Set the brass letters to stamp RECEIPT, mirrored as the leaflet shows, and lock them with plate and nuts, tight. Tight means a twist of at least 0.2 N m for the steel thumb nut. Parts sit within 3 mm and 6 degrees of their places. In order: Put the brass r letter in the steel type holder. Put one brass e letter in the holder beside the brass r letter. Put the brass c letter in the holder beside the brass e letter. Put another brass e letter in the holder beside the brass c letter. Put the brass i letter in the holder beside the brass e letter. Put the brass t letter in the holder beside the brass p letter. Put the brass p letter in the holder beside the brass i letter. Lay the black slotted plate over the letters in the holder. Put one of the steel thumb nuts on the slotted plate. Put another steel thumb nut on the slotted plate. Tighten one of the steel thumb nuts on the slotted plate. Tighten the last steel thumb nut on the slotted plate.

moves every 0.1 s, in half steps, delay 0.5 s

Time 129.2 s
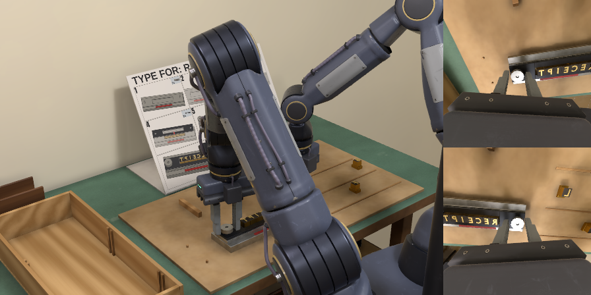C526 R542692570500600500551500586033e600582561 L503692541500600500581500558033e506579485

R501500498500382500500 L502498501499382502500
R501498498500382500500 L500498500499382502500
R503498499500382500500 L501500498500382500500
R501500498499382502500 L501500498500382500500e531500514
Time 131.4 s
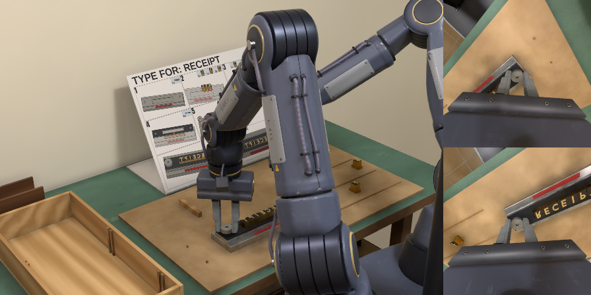C526 R542692570500600500400500494024e607591576 L503692542500600500407500536024e524576492

R501498498500620500500 L501500496498620499500
R501498496500618500500 L501500496500618500500
R501498496500618500500 L501500496498618499500
R501498496500618500500 L501500496498618499500
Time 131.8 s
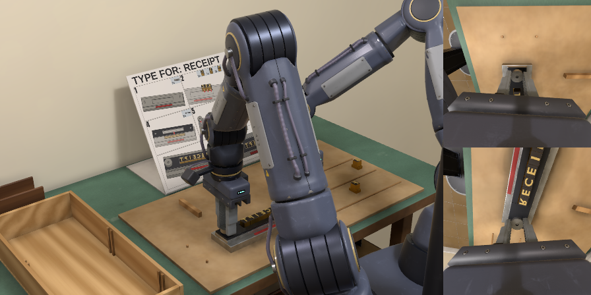C526 R542692570500600500431500573024e604586570 L503692542500600500466500594024e516577489

R501498496500620500500 L501500498500620500500
R501498496500616500500 L501500498500618500500
R501498496500618500500 L501500498500618500500
R501498496500620500500e485494477 L501500498500620500500
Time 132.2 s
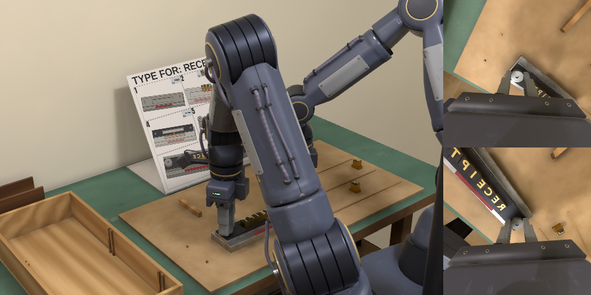C526 R542692570500600500513500599024e601583563 L503692542499600500552500585024e509578486

R501498496500618500500 L501500496500618500500
R501498496498620499500 L501500496500620500500
R501498496498618499500 L501500496498618499500
R501498496500620500500 L501500496500620500500
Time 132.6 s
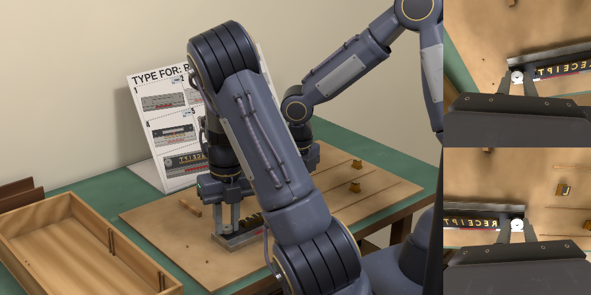C526 R542692570500600500586500551024e598580557 L503692542500600500599500512024e502580484

R501498496500618500500 L501500496500618500500
R501498496500618500500 L501500496500620500500
R501498496500618500500 L501500496500618500500
R501498496500616500500 L501500496500616500500
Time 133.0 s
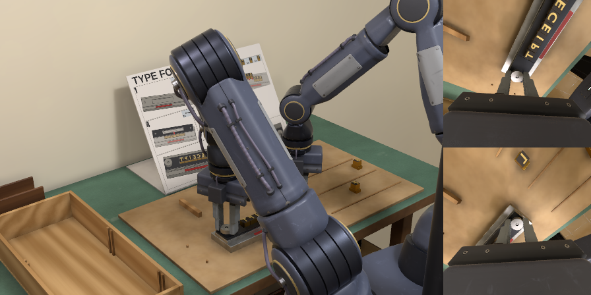C526 R542692570500600500590500455024e594578551 L503692542500600500564500423024e496583482

R501498496500602500500 L501500496500604500500
R501498498500582500510 L501500496500582500510e474520496
R501498498500550500509 L501500496500548500509
hold
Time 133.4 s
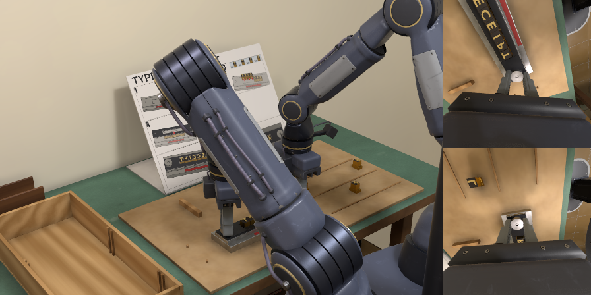C526 R542692570500600500533500405024e589577543 L503692542500600500492500400024e490586480

L501498498500502500500
R503500499500494500500 L500498500500494500500
R503500499500466500500 L502500501500466500500
R501500498500432500500 L503500499500434500500
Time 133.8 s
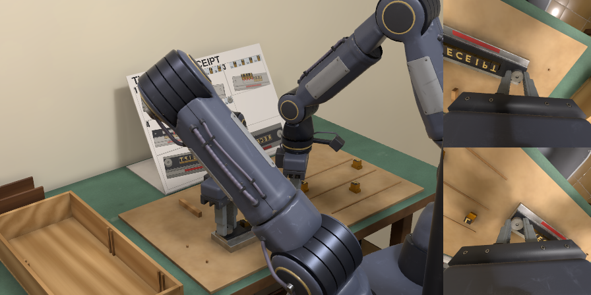C526 R542692570500600500473500404029e585577537 L503692542500600500437500423028e485590479

R502500501500406500500 L503498499500406500500
R502498501500390500500 L502498501500390500500
R503498499500384500500 L502498501500384500500
R501498498500382500500 L503498499500380500500
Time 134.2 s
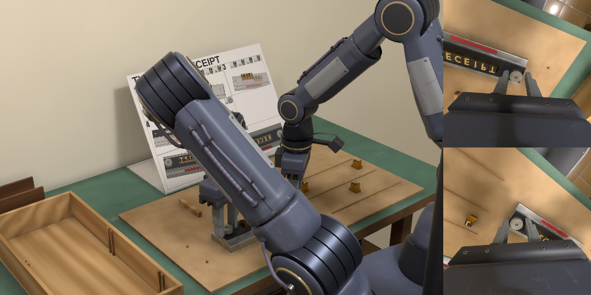C526 R542692570500600500489500401033e586577538 L503693541500600500450500414033e486589479

R501498498500382500500 L501498498499382502500
R503498499500380500500 L501498498499380502500
R503500499500382500500 L503498499500382500500
R503500499500380500500 L503498499500380500500
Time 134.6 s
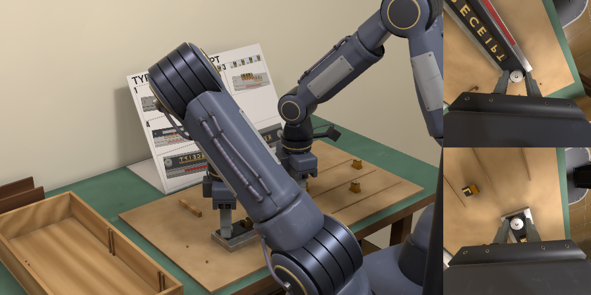C526 R542692570500600500557500418033e590577545 L503692542500600500518500402033e491586480

R501498498500380500500 L503498499500380500500
R501498498500380500500 L501498498500378500500
R500498500500380500500 L501500498500380500500
R502500501500380500500 L500500500500380500500
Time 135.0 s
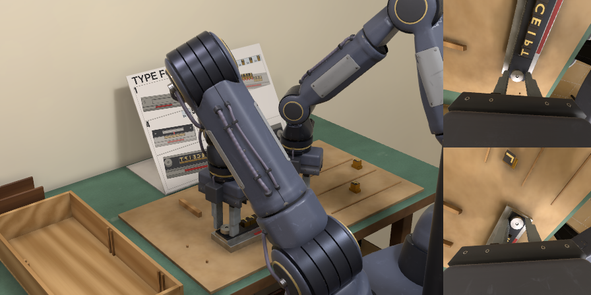C526 R542692570500600500600500492033e595579552 L503692541500600500588500452033e497582482

R503500499500382500500 L503498499500382500500
R503498499500382500500 L503498499500382500500
R501498498500382500500 L501498498500382500500
R501500498500380500500 L501500498500380500500
